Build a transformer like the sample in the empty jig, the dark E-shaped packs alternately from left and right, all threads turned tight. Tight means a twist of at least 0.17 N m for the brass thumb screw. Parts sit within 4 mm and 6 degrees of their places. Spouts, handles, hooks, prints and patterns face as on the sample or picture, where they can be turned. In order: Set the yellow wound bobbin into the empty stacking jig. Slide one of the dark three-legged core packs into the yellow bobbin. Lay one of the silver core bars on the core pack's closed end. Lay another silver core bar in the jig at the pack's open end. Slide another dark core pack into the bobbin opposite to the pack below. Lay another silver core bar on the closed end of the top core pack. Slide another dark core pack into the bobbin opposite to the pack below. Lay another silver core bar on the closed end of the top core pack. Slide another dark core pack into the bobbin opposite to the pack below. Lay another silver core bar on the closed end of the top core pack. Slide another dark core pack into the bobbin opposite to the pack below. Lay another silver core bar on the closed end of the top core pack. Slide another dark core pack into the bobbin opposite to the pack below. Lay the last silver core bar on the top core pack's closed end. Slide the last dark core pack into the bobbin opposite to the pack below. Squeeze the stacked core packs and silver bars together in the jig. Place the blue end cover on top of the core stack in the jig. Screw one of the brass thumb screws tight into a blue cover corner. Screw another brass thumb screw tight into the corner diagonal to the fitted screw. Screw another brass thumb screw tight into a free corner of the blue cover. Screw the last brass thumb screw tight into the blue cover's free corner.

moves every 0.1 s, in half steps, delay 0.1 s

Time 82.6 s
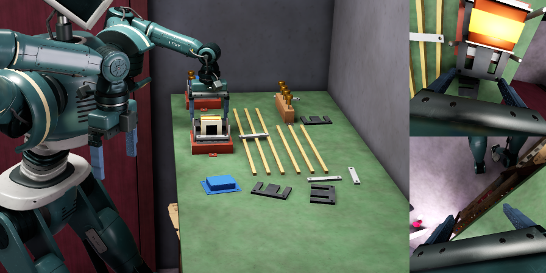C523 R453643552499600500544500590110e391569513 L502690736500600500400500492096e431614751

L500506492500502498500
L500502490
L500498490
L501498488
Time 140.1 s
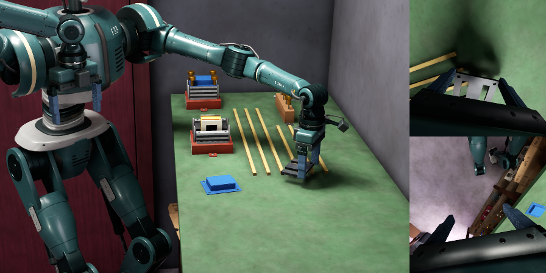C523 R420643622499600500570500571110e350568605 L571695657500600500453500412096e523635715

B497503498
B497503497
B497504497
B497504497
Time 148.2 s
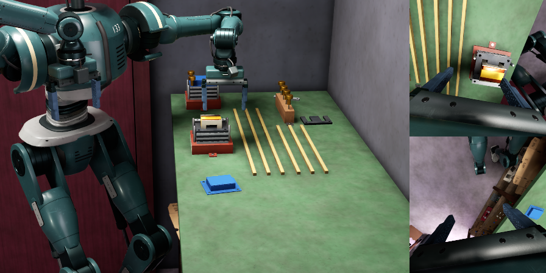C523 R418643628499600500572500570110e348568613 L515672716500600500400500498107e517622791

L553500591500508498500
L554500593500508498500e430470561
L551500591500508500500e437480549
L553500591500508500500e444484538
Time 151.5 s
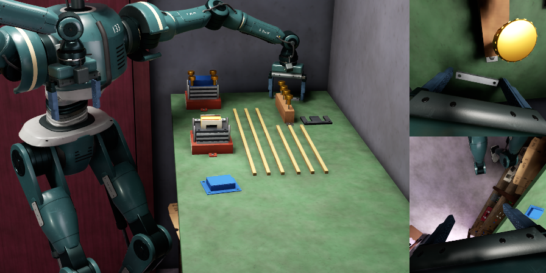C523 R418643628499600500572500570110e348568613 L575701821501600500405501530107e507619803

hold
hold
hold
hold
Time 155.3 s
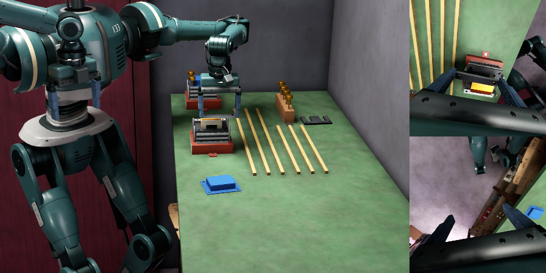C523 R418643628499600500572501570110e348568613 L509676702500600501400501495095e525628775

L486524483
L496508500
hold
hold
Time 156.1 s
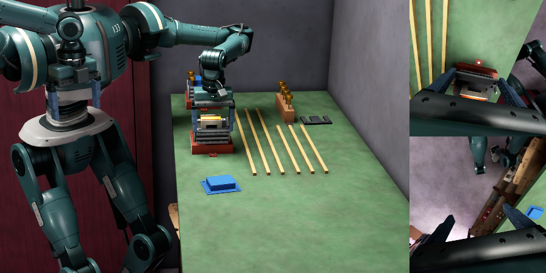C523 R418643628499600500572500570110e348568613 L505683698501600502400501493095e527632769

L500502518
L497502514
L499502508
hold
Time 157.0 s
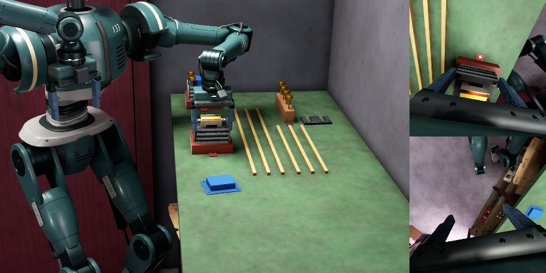C523 R418643628499600500572500570110e348568613 L505684702500600506400501493095e526631771

hold
hold
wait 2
L500498500
L500488496
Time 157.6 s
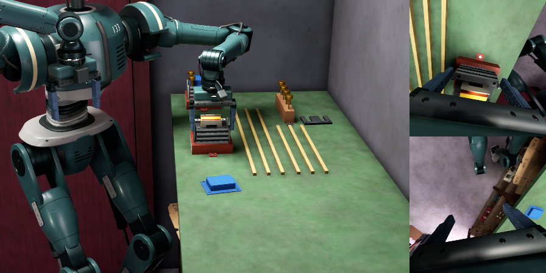C523 R418643628499600500572500570110e348568613 L505684702500600506400501493106e526631771

L504478496500498500500
L516472502500484500500
L532472515500466500500
L551482529500448500500
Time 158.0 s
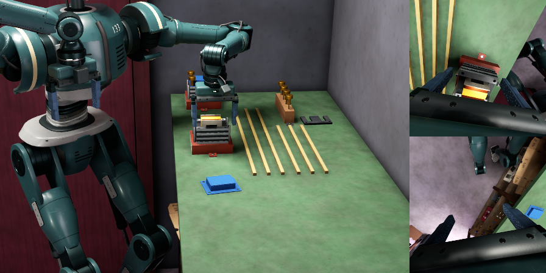C523 R418643628499600500572500570110e348568613 L507679702500600506401501485106e526630771

L569494541498432500500
L580500552498420500500
L586500556500412498500
L588500557500410498500
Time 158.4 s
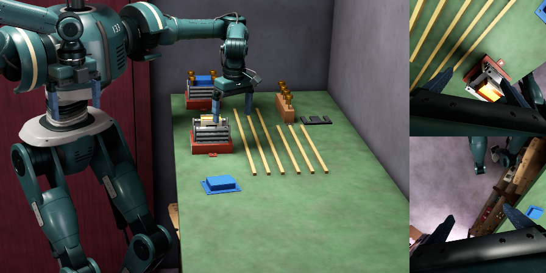C523 R418643629499600500572500570110e348568613 L522677711497600504422500438106e522626783

L590500557500410498500
L588500557500412498500
L588500557500410498500
L590500557500410498500
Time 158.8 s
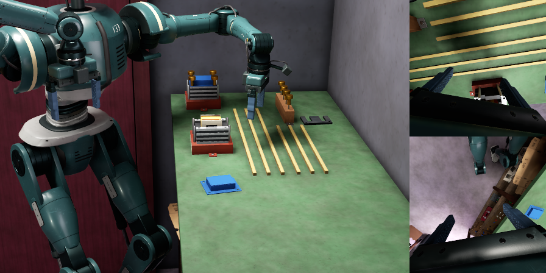C523 R418643628499600500572500570110e348568613 L541677724496600501477500403106e516622792

L590500559500410498500
L590500559502410498500
L590500557502410498500
L590500555502412498500
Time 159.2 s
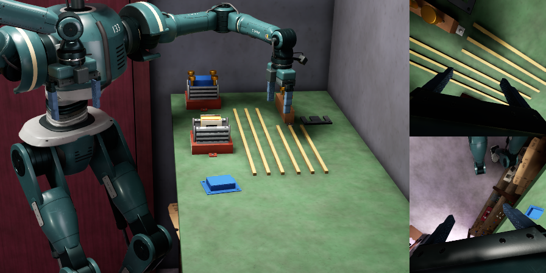C523 R418643629499600500572500570110e348568613 L560677736497600499542501409106e514621795

L590502557502410498500
L590514559502410498500
L588528557502412498500
L584544554502416498500e524514463
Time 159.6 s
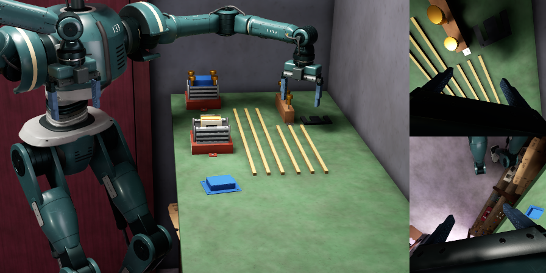C523 R418643628499600500572500570110e348568613 L579679749499600499589501454106e516622791

L575556549502424498500
L562560538502440498500
L543560528502456500500
L524550514502478500500
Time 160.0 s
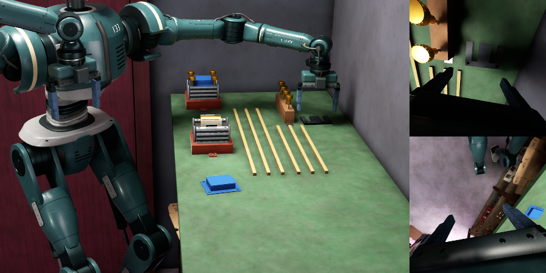C523 R418643628499600500572500570110e348568613 L593690758499600499600501504106e522627782

L508536503
L500518498
L500506498
L500500500500500500500
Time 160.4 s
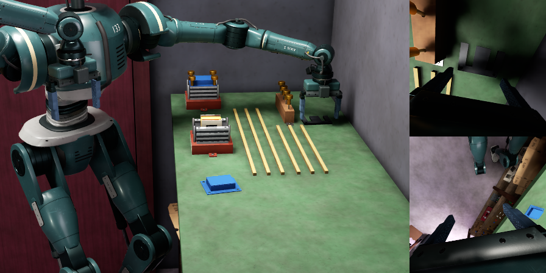C523 R418643628499600500572500570110e348568613 L595697759500600500600500510106e523630778

L500500500
L500502498
L500510498
L500520498
L500524498502500500500
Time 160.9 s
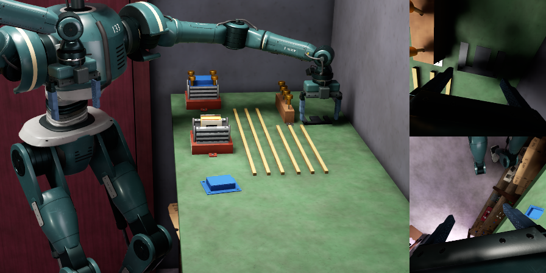C523 R418643628499600500572500570110e348568613 L595698759499600500600501510106e523630778

L500522500
L500514502
L500504502500500500476
hold
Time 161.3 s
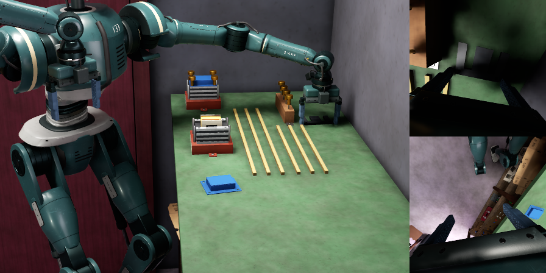C523 R418643628499600500572500570110e348568613 L595702759500600500600500510106e524632776

hold
hold
hold
L500500498
hold
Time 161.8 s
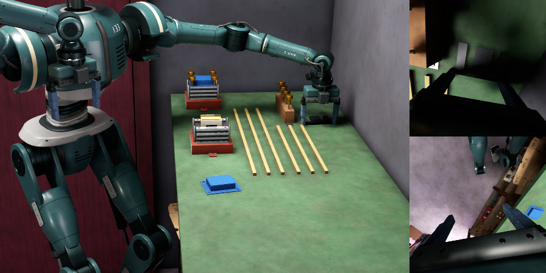C523 R418643628499600500572500570110e348568613 L595702759499600500600500510096e524632776

hold
L500498500
L500486500
L500468502
L500446502
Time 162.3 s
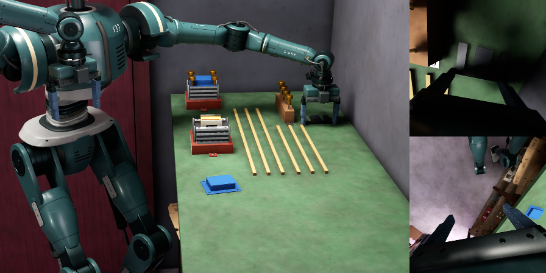C523 R418643628499600500572501570110e348568613 L595699759500600500600500510096e523631777

L498434498500502500500
L487440489500516500500
L472458483500534500500
L453478473500556500500
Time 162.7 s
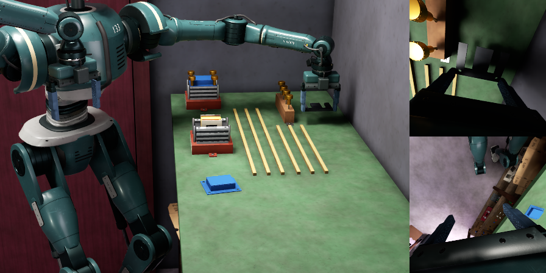C523 R418643628499600500572500570110e348568613 L593688758500600500600500502096e523627780

L440492462500574500500
L429498455500588500500
L425498451500596500500
L423498450500598502500
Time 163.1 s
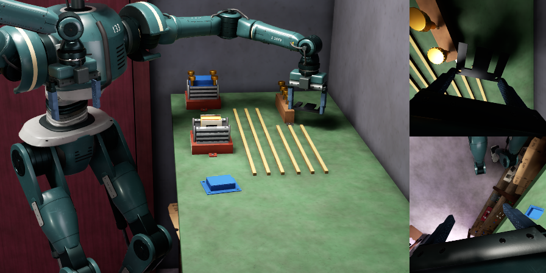C523 R418643628499600500572501570110e348568613 L580687750501600500586500448096e518624789

L423498450500596502500
L427500453500590500500
L433500459500584500500
L448510467500566500500
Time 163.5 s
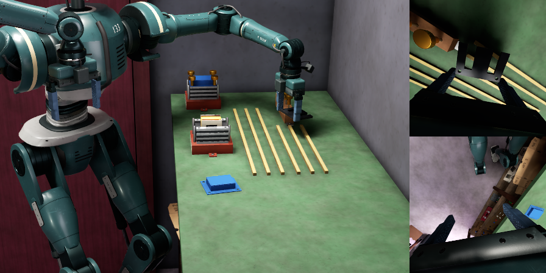C523 R418643628499600500572501570110e348568613 L565687740501600500533500406096e514622794

L463522476500546500500
L481528488500524500500
L494526497
L500516500500502500500
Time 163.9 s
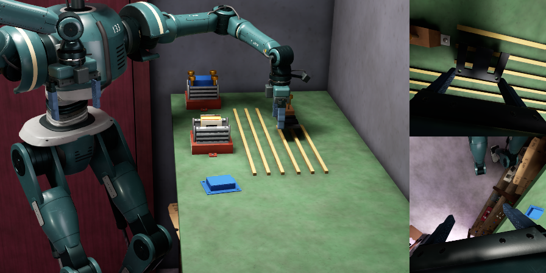C523 R418643628499600500572501570110e348568613 L558691735500600500504500400096e514622794

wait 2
L500498500
B499500501
B491496508
B478489519
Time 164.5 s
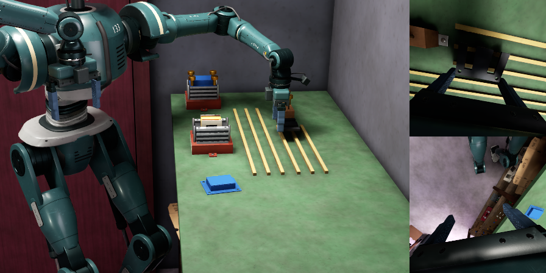C523 R418643629499600500572500570110e348568613 L558693735500600500504500400096e514622794

B468483529
B466482531
B475487523
B489494509
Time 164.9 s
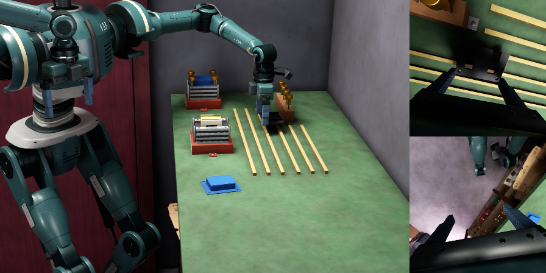C523 R412643634499600500567500575110e343568613 L544693751500600500511500401096e496622806

hold
hold
hold
hold
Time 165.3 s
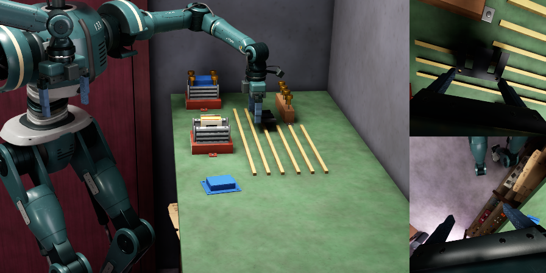C523 R411643635499600500565500576110e342568613 L541693753500600501513501401096e492622808

hold
hold
L500482500
L498464500500502500500
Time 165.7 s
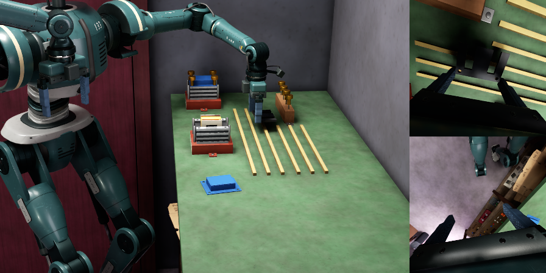C523 R411643635499600500565500576110e342568613 L541693753500600501513501401096e492622808

L486442496500516500500
L470430490500536500500
L454436485500558498500
L438454481500574500500
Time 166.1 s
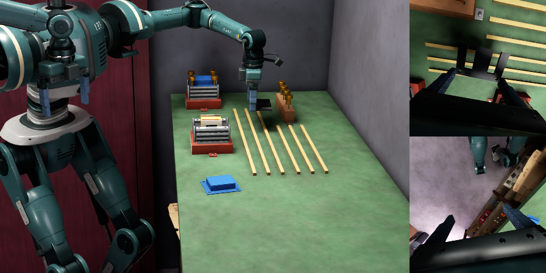C523 R411643635499600500565501576110e342568613 L536681752500600500495500400096e490620810

L426476477500586500500
L422490475500594500500
L420498473500598500500
L422500475502596502500
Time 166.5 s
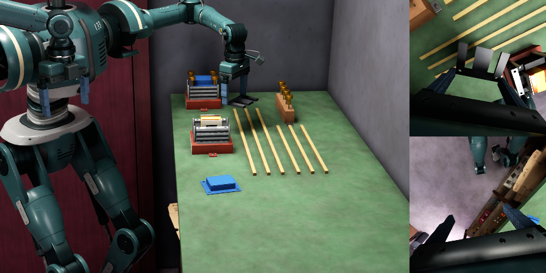C523 R411643635499600500565501576110e342568613 L519676746501600500429501429096e486617814

L424512477502592502500
L432522477500582500500
L446528475498566500500
L462526471498548500500
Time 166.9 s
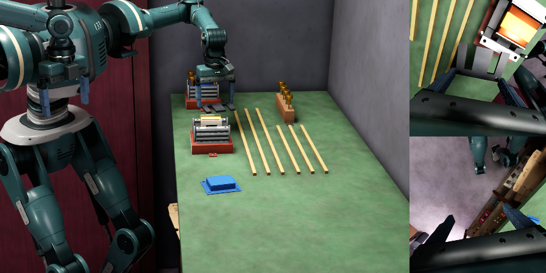C523 R411643635499600500565501576110e342568613 L506680742501600501403501477096e486617814

L480516472500524502500
L494504476500508500500
L502498486
L500498494498500500500
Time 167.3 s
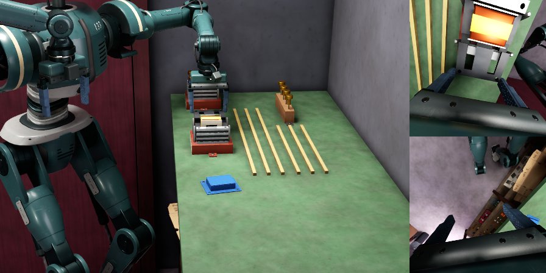C523 R411643635499600500565501576110e342568613 L502683737501600501400501493096e490620810

hold
hold
L500500500
L500502498
L502504496
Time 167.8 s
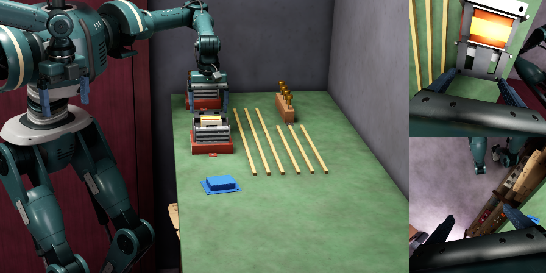C523 R411643635499600500565500576110e342568613 L502683736501600501400501493096e490621810

L502504496
L502502496
L500500492
L500498488
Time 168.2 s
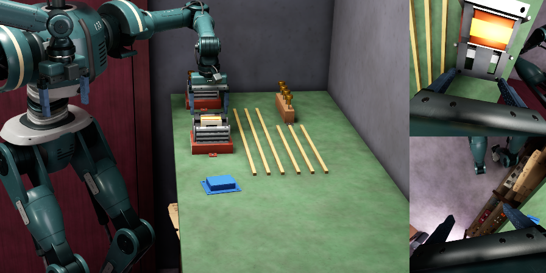C523 R411643635499600500565500576110e342568613 L502684736501600501400501493096e491621809

L502498488
L502498488
L500498488
L500498488498502500500
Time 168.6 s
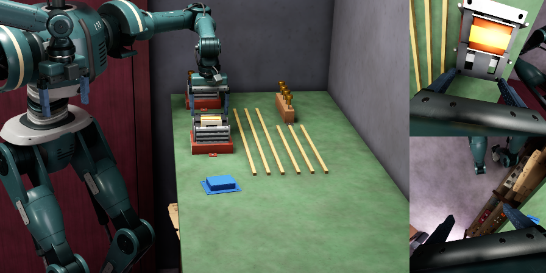C523 R411643635499600500565500576110e342568613 L503684733501600501400501493096e493623807

L500498490
L500498488
L500498488
L502500488
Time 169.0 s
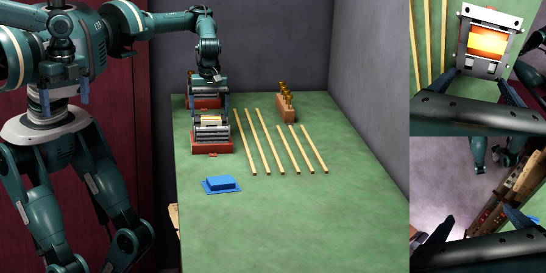C523 R411643635499600500565500576110e342568613 L503684731501600500400501494096e494624805

L502500490
L502498488
L500498488
L500498488
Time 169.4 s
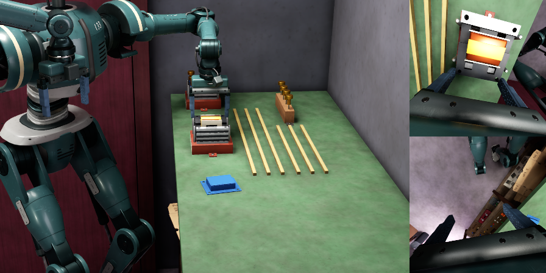C523 R411643635499600500565500576110e342568613 L503684729501600500400501494096e496626803

L500498490
L502498490
L502500492e506496492
hold
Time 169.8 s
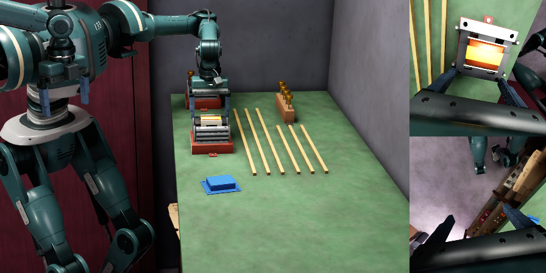C523 R411643635499600500565500576110e342568613 L503684726501600500400501494096e497627801

hold
hold
L500500500500500500511
hold
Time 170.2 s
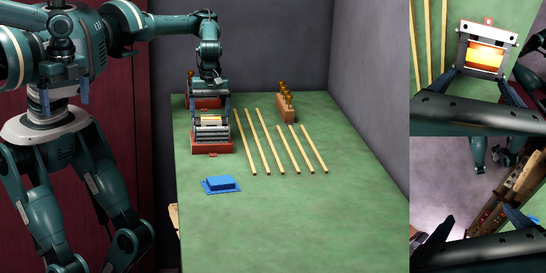C523 R411643635499600500565500576110e342568613 L503684726501600500400501494096e498626801

hold
hold
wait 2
L498496502
L498486504
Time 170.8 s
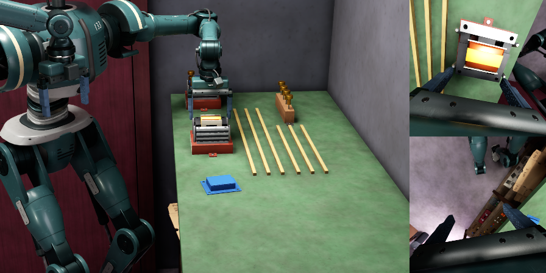C523 R411643635499600500565500576110e342568613 L503684726501600500400501494107e498626801

L500472504500508500503
L500460502500524500500
L500458496500544500500
L502466488500564500500
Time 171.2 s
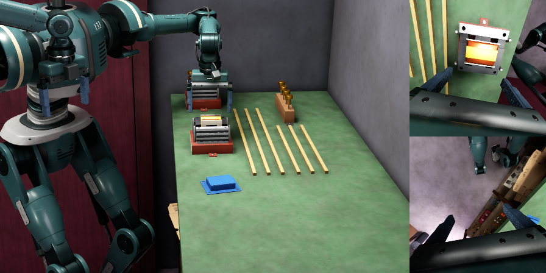C523 R411643635499600500565500576110e342568613 L503677726501600500400501505110e497625801

L502480480500578500500
L502490474500588500500
L502498470500592500500
L504500470500594500500
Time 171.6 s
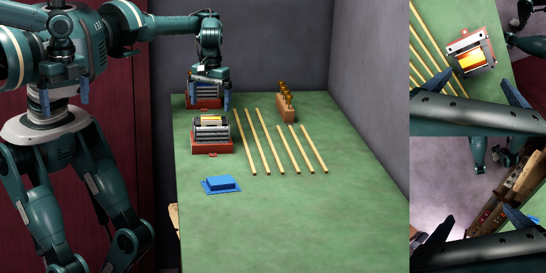C523 R411643635499600500565500576110e342568613 L503673722500600500420501559110e500626797

L504500470500592500500
L504500472500586500500
L502508476500572500500
L500518482500556500500e508504484
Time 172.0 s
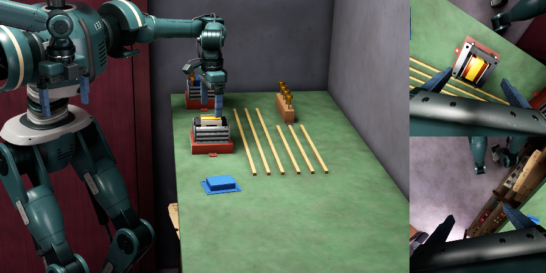C523 R411643635499600500565500576110e342568613 L504674716500600500471500596110e504629791

L500528490500536500500
L500530496
L500524500
L500512500
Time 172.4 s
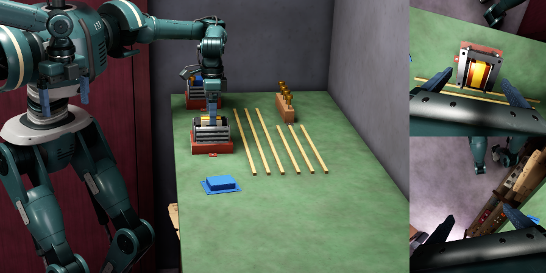C523 R411643635499600500565500576110e342568613 L504679714500600500493500600110e504630788

hold
hold
hold
L500508500
L500516500
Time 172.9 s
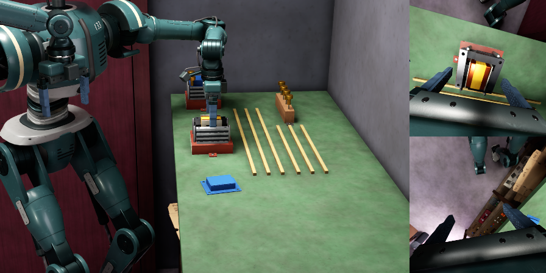C523 R411643635499600500565500576110e342568613 L504680714500600500492500600110e504631789

L500520500
L500520500
L500528500
L500534498
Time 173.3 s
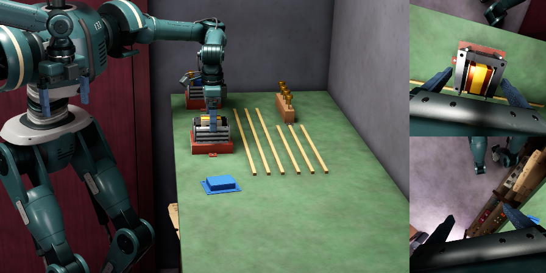C523 R411643635499600500565500576110e342568613 L504684714500600500492500600110e504632789

L500538498
L500536500
L500530502
L500522500
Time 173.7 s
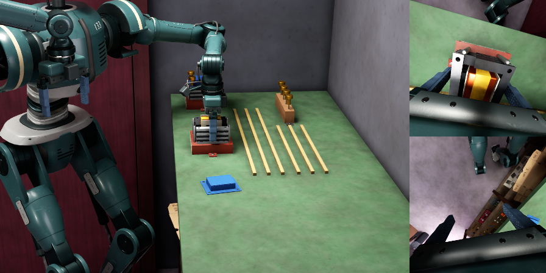C523 R411643635499600500565500576110e342568613 L504692714500600500492500600110e504634788

L500512500
hold
L500500500
L500500500500500498460
